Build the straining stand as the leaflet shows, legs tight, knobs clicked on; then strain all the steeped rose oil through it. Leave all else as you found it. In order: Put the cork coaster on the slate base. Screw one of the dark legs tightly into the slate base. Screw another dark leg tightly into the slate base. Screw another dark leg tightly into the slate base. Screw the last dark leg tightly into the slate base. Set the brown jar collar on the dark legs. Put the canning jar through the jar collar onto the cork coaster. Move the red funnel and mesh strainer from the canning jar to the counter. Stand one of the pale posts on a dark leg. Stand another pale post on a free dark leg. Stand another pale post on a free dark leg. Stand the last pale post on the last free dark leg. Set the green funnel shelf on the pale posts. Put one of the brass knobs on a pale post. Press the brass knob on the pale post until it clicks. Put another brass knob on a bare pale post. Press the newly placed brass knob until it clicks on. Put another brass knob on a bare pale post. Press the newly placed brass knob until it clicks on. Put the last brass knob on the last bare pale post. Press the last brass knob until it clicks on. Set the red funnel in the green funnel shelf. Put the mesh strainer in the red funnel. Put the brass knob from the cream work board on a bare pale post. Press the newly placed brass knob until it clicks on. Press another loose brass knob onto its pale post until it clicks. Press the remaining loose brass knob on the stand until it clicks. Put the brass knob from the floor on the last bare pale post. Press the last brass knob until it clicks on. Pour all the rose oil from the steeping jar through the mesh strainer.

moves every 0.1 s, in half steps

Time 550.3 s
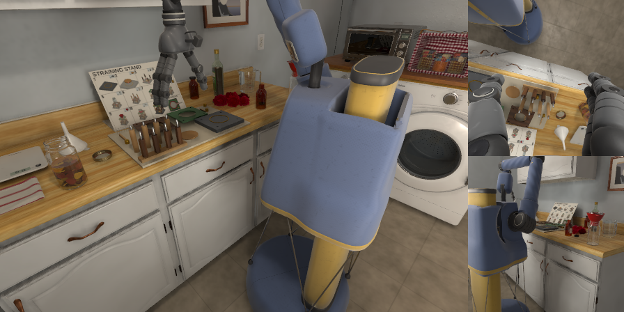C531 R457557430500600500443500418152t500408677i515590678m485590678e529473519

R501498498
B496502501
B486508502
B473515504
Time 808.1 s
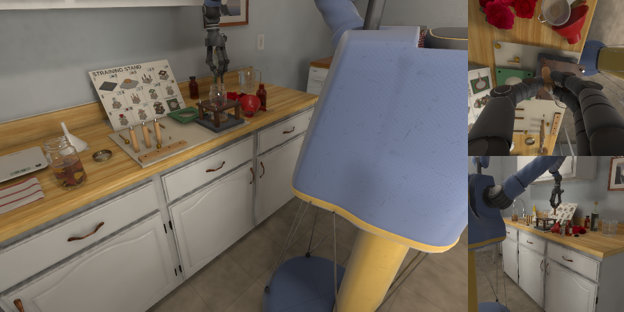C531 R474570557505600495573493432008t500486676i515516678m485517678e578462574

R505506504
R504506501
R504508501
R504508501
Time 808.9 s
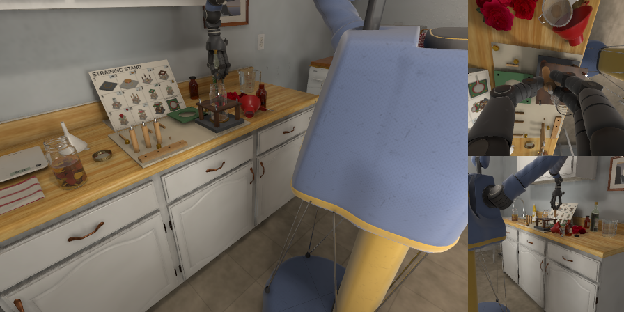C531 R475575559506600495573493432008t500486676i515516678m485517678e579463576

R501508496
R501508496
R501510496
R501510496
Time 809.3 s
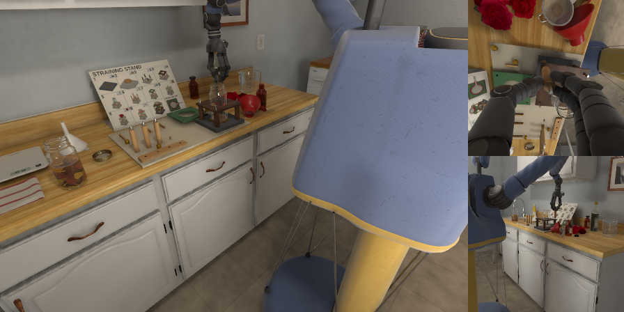C531 R475577558505600495573493432008t500486676i515516678m485517678e578465577

R500510497
R501508498
R502508497
R501508496
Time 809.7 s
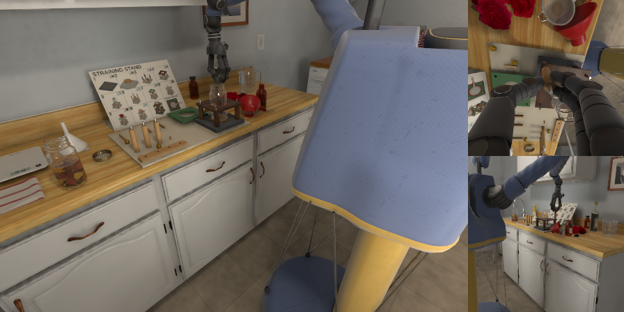C531 R475579558505600495573493432008t500486676i515516677m485517678e578466578

R501510496
R501496498
R501496498
hold
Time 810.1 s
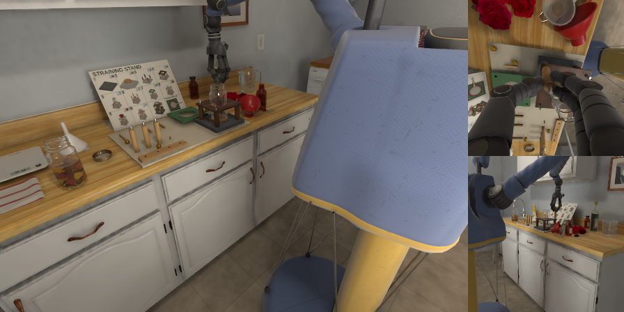C531 R475580558505600495573493432008t500486676i515516677m485517678e578466578

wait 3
Rt500510496i500492497m500490496
Rt500502499i500499499m500498499
Rt500499500i500501500m500501500
Rt500498500i500502500m500502500
Rt500497500i500503500m500503500
Rt500492500i500506500m500506500
Rt500485500i500513500m500512500
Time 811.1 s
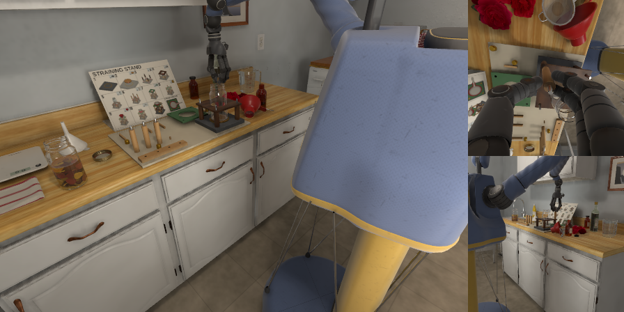C531 R475580558505600495573493432016t500481676i515520678m485521678e578466578

Rt500488500i500510500m500509500
R501496496t500493500i500506500m500505500
Ri500501500
hold
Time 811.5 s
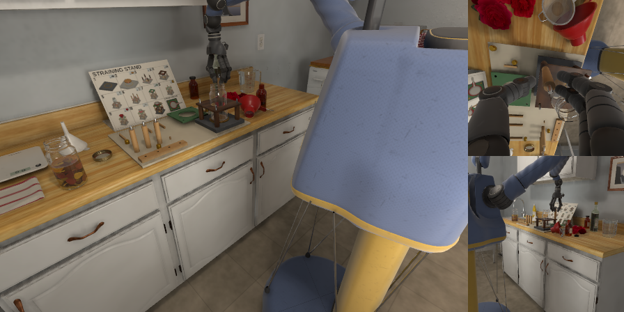C531 R475579558505600495573493432037t500470676i515529678m485529678e578466578

hold
R500480497
R501460496
R498446489
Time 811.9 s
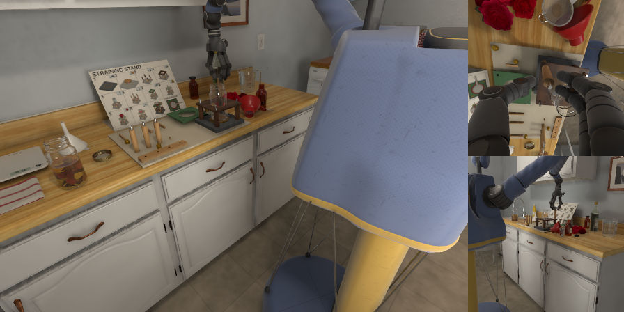C531 R475574558505600495573493432037t500470676i515529678m485529678e579465577

R490446477
R469456452501500498500e465476466
R444468425e439478459
R425490406503500500500e419490459
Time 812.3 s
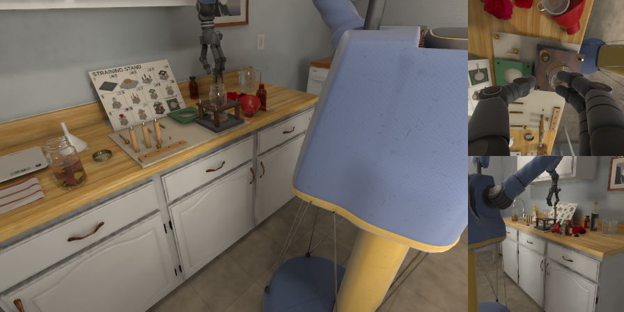C531 R467567547506600496573493432037t500470676i515529678m485529678e573459570

R418508403e410504463
R419522404e408514466
R421528405e406518465
R418530406500500503500e406522462
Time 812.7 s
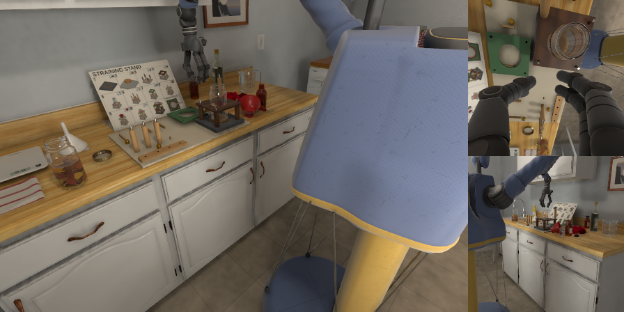C531 R450572527506600497573493432037t500470676i515529678m485529678e553460561

R418534406e405526456
R418536406500500503500e405530453
R418536406e406532449
R418536406500500503500e408534446
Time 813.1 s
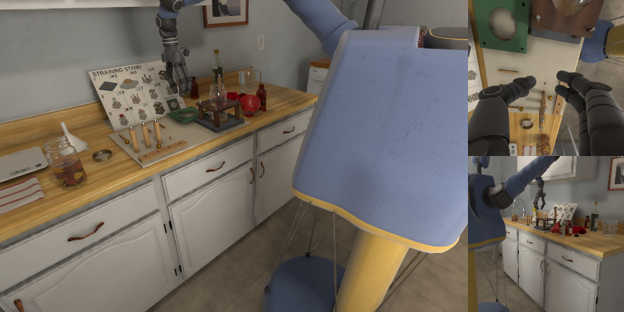C531 R432580508506600497573494432037t500470676i515529678m485529678e533465550

R421538408e410536440
R425536413500500503500
R432534421
R443530432500500503500
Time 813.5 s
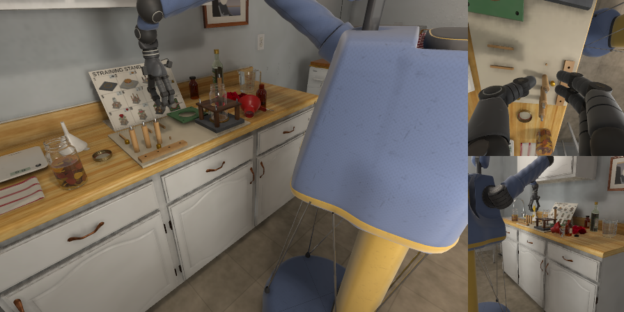C531 R417588491505600498573495432037t500470676i515529678m485529678e516471536

R455524446
R467516460500500503500
R478512473
R489504484
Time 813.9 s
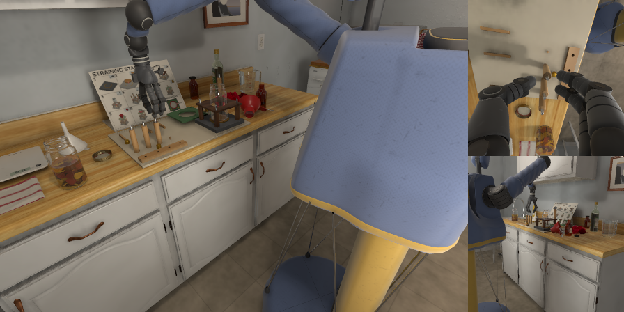C531 R411591484504600498573495432037t500470676i515529678m485529678e508476529

R498500493
hold
hold
hold
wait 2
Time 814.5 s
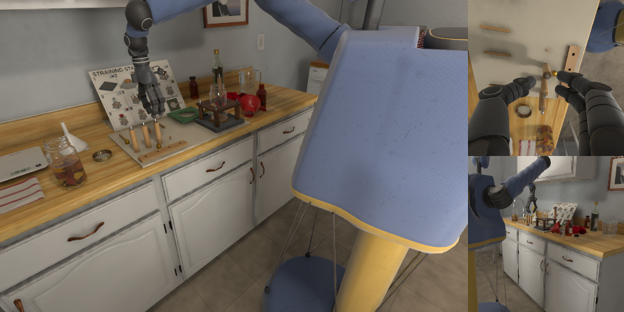C531 R411591483504600498573496432037t500470676i515529678m485529678e508476529

R501520496t500505500i500496500m500495500
R502540494e485522504
R502554494m500495500
R501548496t500505500i500496500m500495500
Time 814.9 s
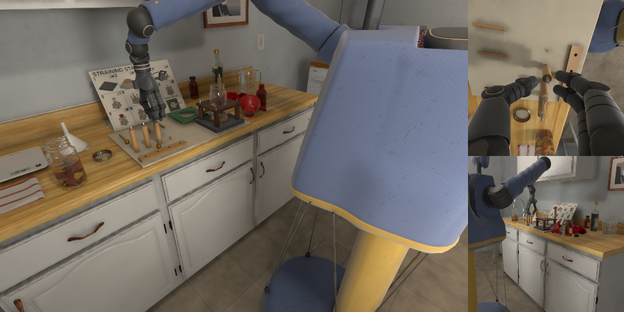C531 R411599483504600498573495432028t500474676i515525678m485525678e506479530

R502540497t500505500i500496500m500495500
R501528498m500495500
R501514498502500501500t500505500i500496500m500495500
Rt500505500i500496500m500495500
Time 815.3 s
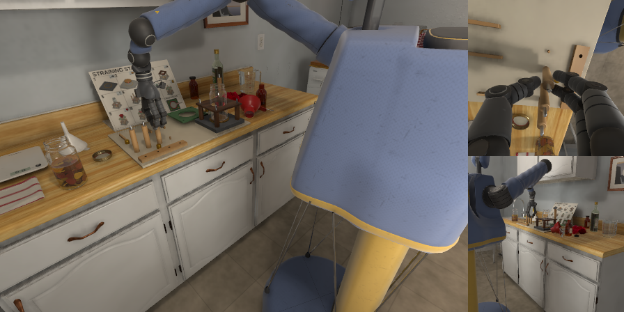C531 R411605483504600498573496432019t500479676i515522678m485519678e504483531

Ri500496500m500495500
Rt500505500i500496500m500495500
Rt500499500i500496500m500499500
Rt500503499i500498500m500497499
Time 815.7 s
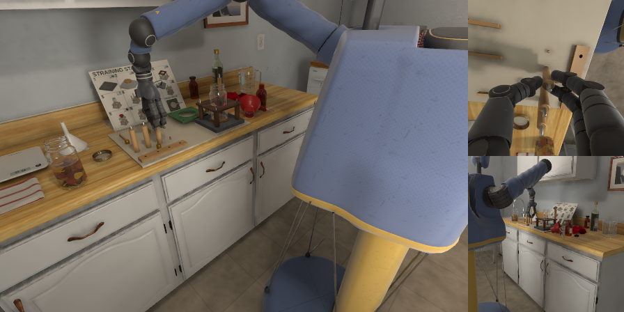C531 R411605483504600498573496432012t500482677i515518678m485516679e504483531

Rt500510495i500493497m500492496
Rt500518492i500489495m500487494
Rt500514494i500491496m500490496
Rm500492497
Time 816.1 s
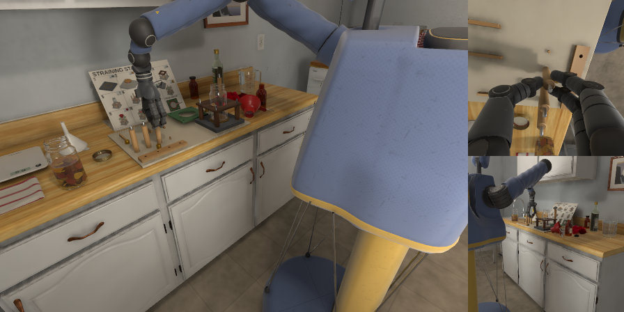C531 R411605483504600498573496432008t500485676i515517677m485513677e504483531

hold
hold
R501478496
R504460498
R520448500
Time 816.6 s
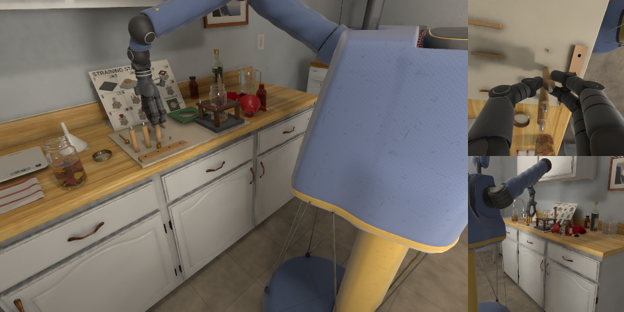C531 R411602483504600498573496432008t500485676i515518677m485513677e505481531

R542446504498500499500
R569438512e554458535
R589432522i500489496e572450547
R604434528t500514494i500488496m500490497e582454557
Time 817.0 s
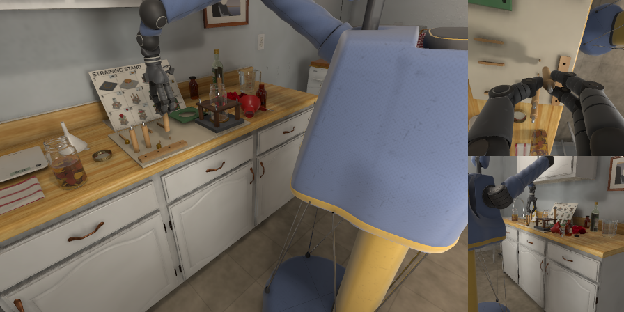C531 R424590486504600498573496432008t500485676i515518677m485513677e517472538

R609440532500500497500t500516493i500487495m500489496e586460562
R609444535t500517493i500486495m500488496e588464559
R611446536e592468557
R612450537498500496500e597472558
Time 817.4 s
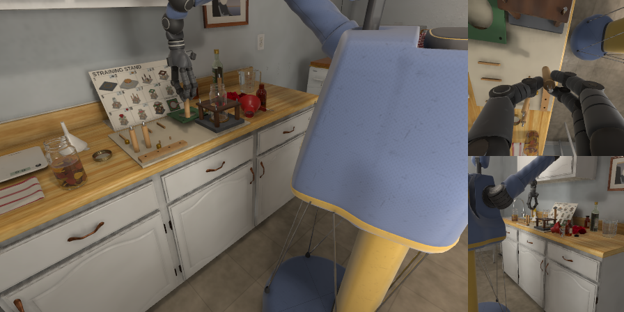C531 R446578494503600498573496432008t500485676i515518677m485513677e537463551

R613452543e602476557
R611456549e605482554
R608462556e607488553
R603470565e607494553
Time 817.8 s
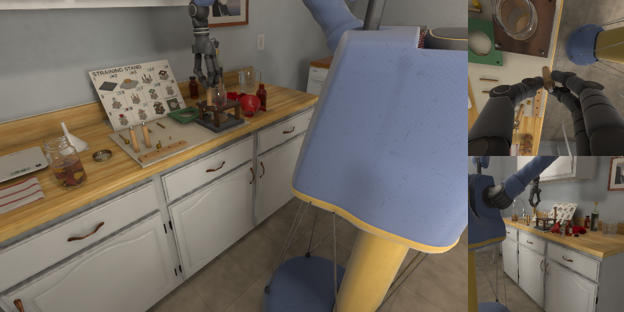C531 R469569505504600497573495432008t500485676i515518677m485513677e560459563

R600480573e606502552
R588490576e597510548
R573496575i500485494e585516544
R555504569500500497500e566516535
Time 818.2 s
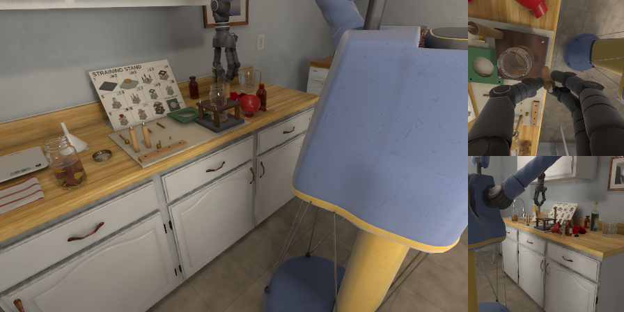C531 R487567521504600497573495432008t500485676i515518677m485513677e581460574

R541508559
R527508543
R518504529
R509502514
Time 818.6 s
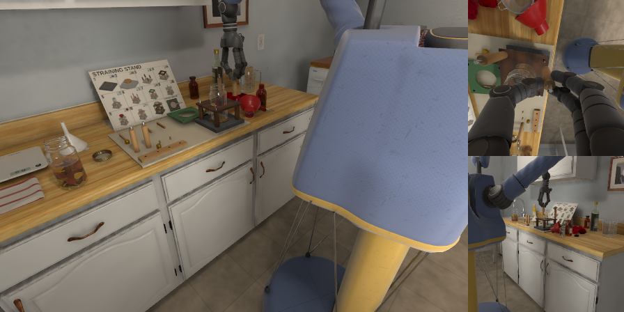C531 R494569531505600496573494432008t500485676i515518677m485513677e590463579

R503498502501500498500
hold
hold
hold
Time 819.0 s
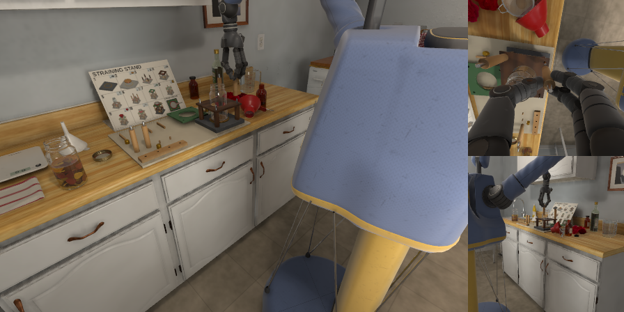C531 R494569532506600496573493432008t500485676i515518677m485513677e590463579

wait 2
R501500498
R504504501
R506506502
R505506504
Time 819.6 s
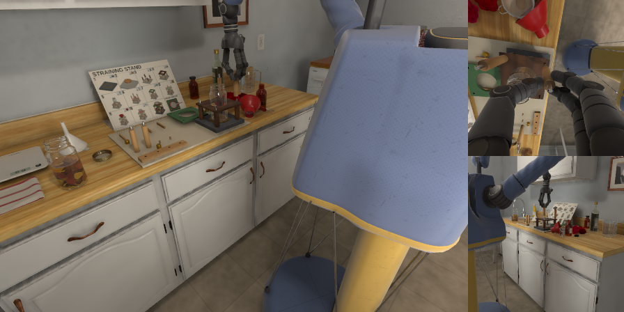C531 R495570533506600496573493432008t500485676i515518677m485513677e590464580

R505506504
R504506501
R504506501
R503508500
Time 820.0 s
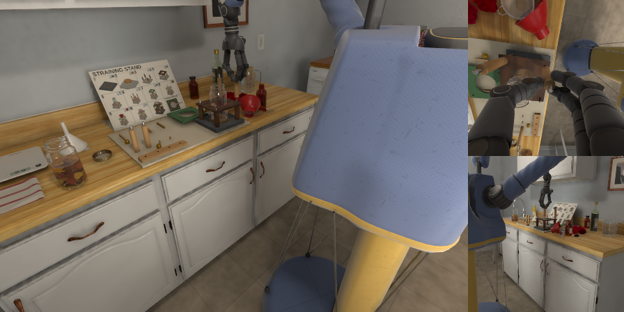C531 R495572534506600496573493432008t500485676i515518677m485513677e591465581

R501510498
R501510498
R502510497
R501510496
